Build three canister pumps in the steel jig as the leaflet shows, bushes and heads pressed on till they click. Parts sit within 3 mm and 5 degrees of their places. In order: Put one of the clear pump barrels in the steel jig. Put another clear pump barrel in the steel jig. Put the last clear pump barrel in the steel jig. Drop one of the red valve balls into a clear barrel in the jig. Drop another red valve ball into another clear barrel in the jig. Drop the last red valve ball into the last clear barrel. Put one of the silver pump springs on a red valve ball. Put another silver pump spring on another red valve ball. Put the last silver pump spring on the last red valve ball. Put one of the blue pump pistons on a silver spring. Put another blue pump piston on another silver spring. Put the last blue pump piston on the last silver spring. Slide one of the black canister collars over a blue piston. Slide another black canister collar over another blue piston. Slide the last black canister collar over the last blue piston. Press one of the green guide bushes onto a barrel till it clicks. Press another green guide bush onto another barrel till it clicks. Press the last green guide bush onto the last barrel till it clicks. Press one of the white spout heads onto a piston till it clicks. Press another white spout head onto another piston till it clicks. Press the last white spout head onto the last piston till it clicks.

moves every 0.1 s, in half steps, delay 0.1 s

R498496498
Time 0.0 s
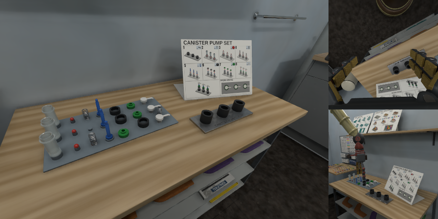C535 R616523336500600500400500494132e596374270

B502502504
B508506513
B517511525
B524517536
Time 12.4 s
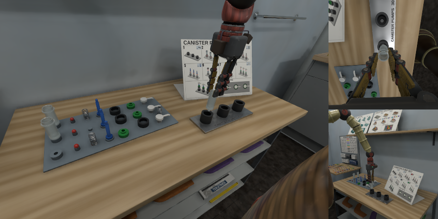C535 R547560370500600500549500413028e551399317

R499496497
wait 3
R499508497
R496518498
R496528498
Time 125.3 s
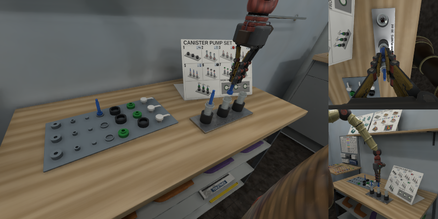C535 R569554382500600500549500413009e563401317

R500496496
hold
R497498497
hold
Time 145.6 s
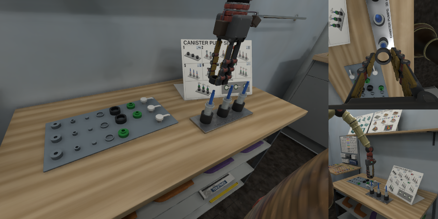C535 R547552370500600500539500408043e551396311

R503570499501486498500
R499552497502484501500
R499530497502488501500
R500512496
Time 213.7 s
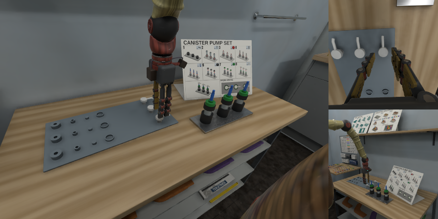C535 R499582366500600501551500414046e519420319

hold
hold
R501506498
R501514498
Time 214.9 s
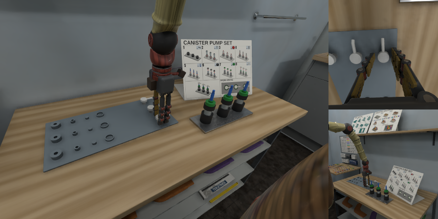C535 R499591366500600501551500414046e518427322

hold
R502498501500500500500
R503498499
hold
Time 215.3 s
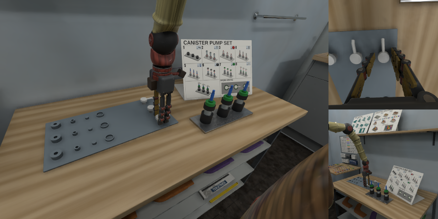C535 R499591366500600500551500414040e518427322

hold
hold
hold
hold
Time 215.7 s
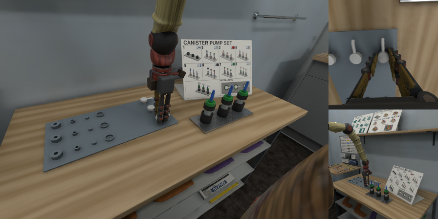C535 R499591366500600500551500414030e518427322

hold
R501494498
R501482498
R503466499
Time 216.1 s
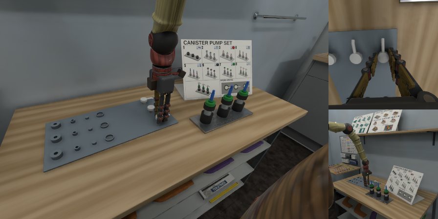C535 R499589366500600500551500414029e518426322

R509444500
R518424499500502500500
R539410500
R560410502
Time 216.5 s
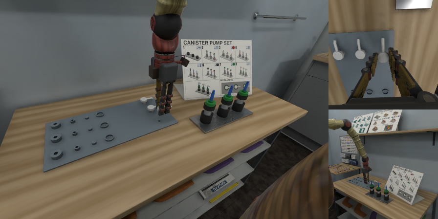C535 R504573367500600501551501414029e522414317

R581422505
R593434506498502499500
R600442506
R600442506
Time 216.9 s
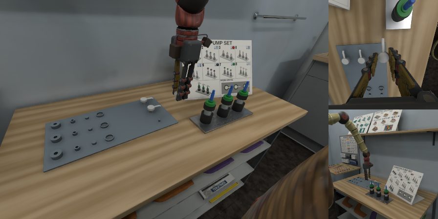C535 R523560368499600501550501413029e535402313

R597446503
R590448504
R569462502499502497500
R542474503
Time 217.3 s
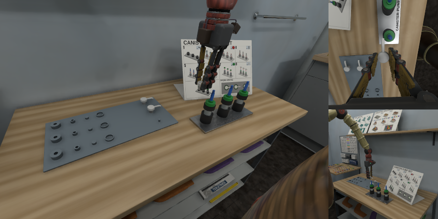C535 R538551369499600501549501413029e546395310

R520488500
hold
R501498498500500500500
hold
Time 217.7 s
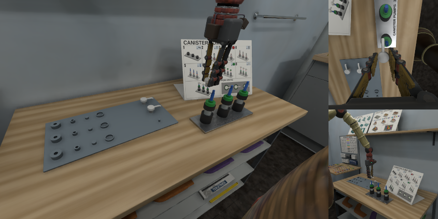C535 R540550370500600500549500413029e547394309

hold
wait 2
R500496496
R498496495
hold
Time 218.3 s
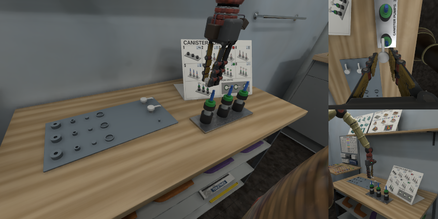C535 R540550369500600500549500413029e547394309

hold
hold
R513498499
R524502500500498500500
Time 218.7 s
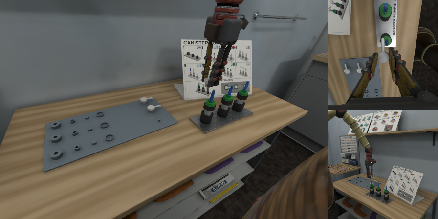C535 R540550369500600500549500413029e548394309

R533512499
R535520500500498500500
R525524498
R510522498
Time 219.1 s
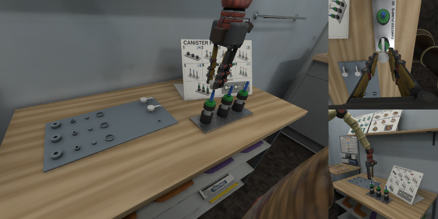C535 R547554369500600500550500414029e551397312

R501520498
R500522496
R499524493
R501528494
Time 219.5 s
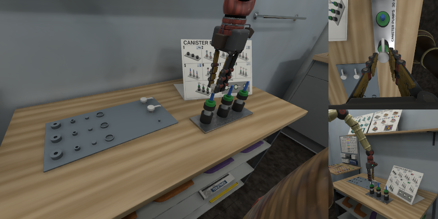C535 R547557370500600500550500414029e551399313

R501522494
hold
R501514494
R501504494
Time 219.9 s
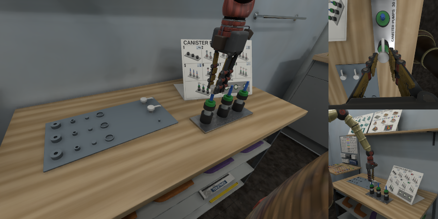C535 R547557370500600500550500414029e551399314

R501492494
R501482494
R502474496
R502474496
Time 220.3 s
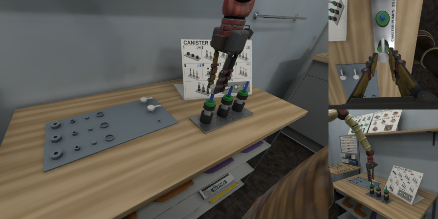C535 R547555370500600500550500414029e551397312

R500482496
hold
hold
hold
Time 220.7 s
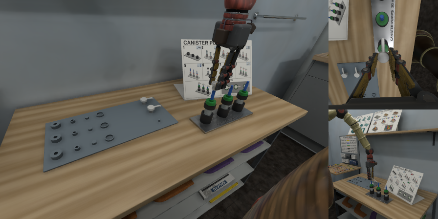C535 R547553369500600500550500414029e551396311

hold
R501496498
hold
R501504498
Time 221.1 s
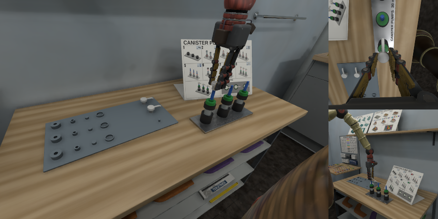C535 R547553370500600500550500414029e551396311

R501512498
R501518498
R501514498502500501517
R499508497
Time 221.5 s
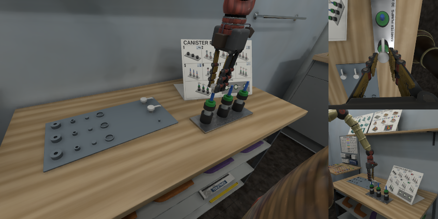C535 R547557370500600500550500414029e551398313

hold
hold
hold
hold
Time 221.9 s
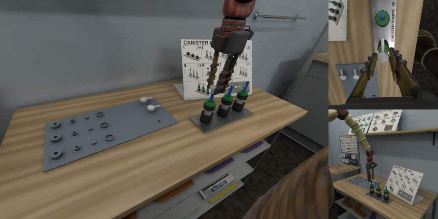C535 R547557370500600500550501414044e551398313

hold
hold
R502494496
R502482496
R499466497
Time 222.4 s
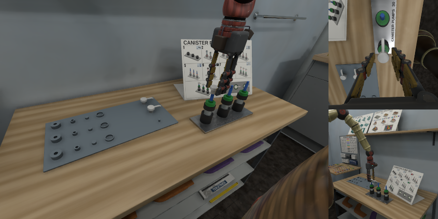C535 R547556369500600500550501414046e551397312

R488448501
R475442502
R450466509
R426500514498498499500
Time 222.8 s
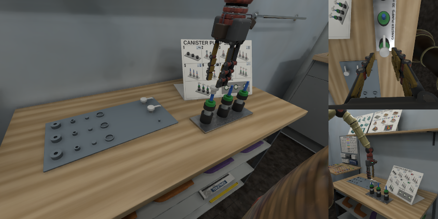C535 R544547370500600501550501414046e548392308

R409530519
R401538522
R400542520
R400540520
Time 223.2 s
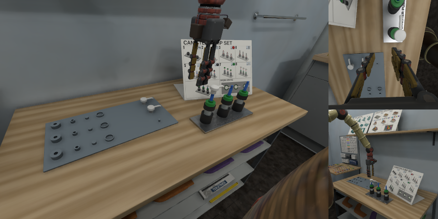C535 R522554375501600499551499414046e537400314

R401540518
R402542520
R404548519
R409554519
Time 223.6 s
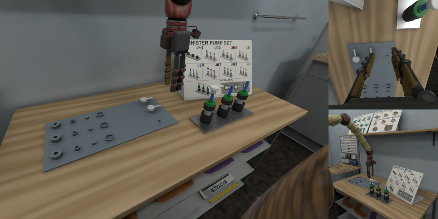C535 R501564379501600499551499414046e524411319

R427566516
R451576511
R479564504
R495540502
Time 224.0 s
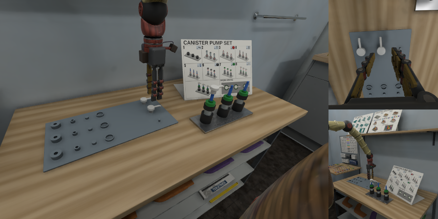C535 R489578382501600499551499414046e515425323

R503516499
hold
hold
R502496501
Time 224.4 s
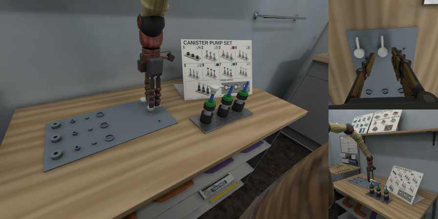C535 R489581382500600500551500414046e515427324

hold
hold
R504496500
R504496500
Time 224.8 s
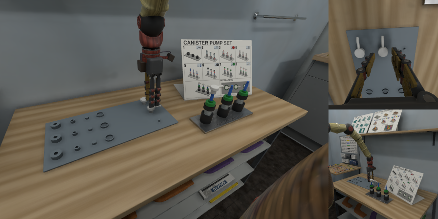C535 R489582382500600500551500414046e515427324

hold
hold
R503504499
R503514499
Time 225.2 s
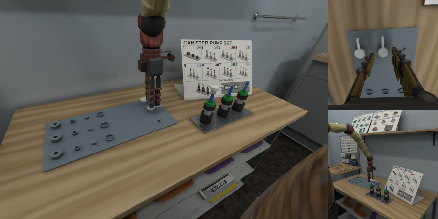C535 R489583382500600500551500414046e515428324

R503528499
R503536499
R503532499
R502520501
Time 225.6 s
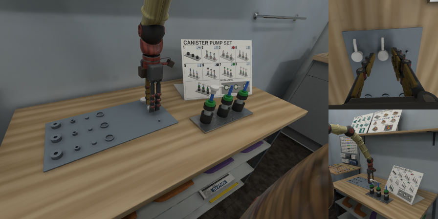C535 R489589382500600500551500414046e515434326

R501506498
hold
hold
R503498497502500501474
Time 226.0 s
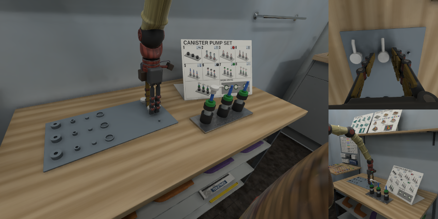C535 R489590382500600500551500414046e514435326

R503498499
hold
hold
hold
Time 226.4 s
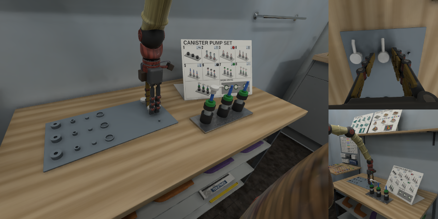C535 R489591382500600501551501414042e514435326

hold
hold
hold
hold
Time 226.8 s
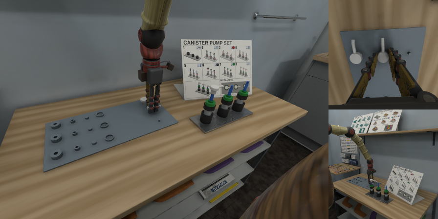C535 R489591382500600501551501414030e514435326

hold
hold
hold
R503494499
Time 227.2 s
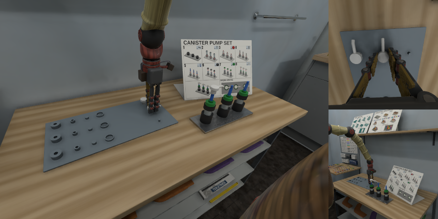C535 R489591382500600501551501414029e514435326

R503482499
R503466497
R508442497
R519422497
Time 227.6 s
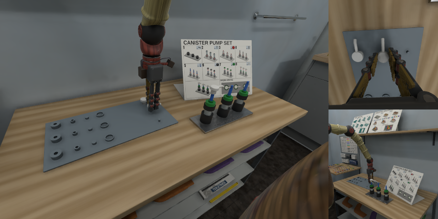C535 R489585382500600501551501414029e515429325

R538410499
R560410498
R580420498
R595432498498502499500
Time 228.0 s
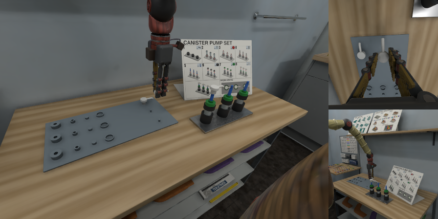C535 R500567382499600501551502414029e524414320

R601440498
R601440498
R599440498
R600440496
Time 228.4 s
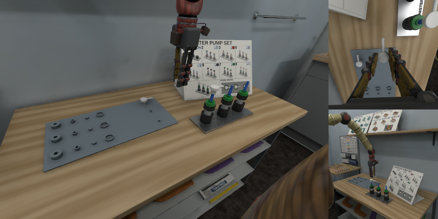C535 R521555382499600501550501414029e537403317

R602440497
R602440497
R601442498
R599446498
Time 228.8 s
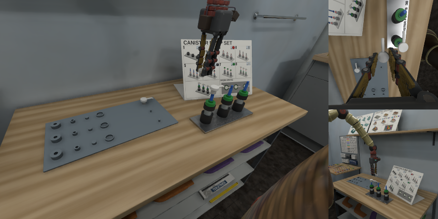C535 R542543382499600501550501414029e549394311

R597460499499502497500
R589484497
R566526498
R542556499
